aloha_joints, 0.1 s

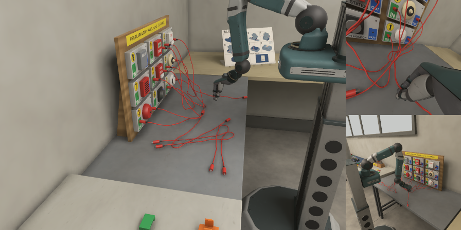R joints 20 63 130 -52 29, 456 -115 853, 20 24 -95, 73 -69 -2, 0, tips 14 42 125, 17 51 126, 7 45 63. Torso joints 796. Base. Camera 155 1236 1442, 34 -83 -45, -93 -36 -4
[0.355, 1.092, 2.266, -0.911, 0.510, 0.00, 0.014, 0.042, 0.125, 0.017, 0.051, 0.126, 0.007, 0.045, 0.063, 0.796, 0.000, 0.000, 0.000]

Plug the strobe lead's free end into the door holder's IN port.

[0.289, 1.134, 2.251, -0.910, 0.427, 0.00, 0.015, 0.054, 0.122, 0.019, 0.039, 0.121, 0.007, 0.045, 0.063, 0.796, 0.000, 0.000, 0.000]
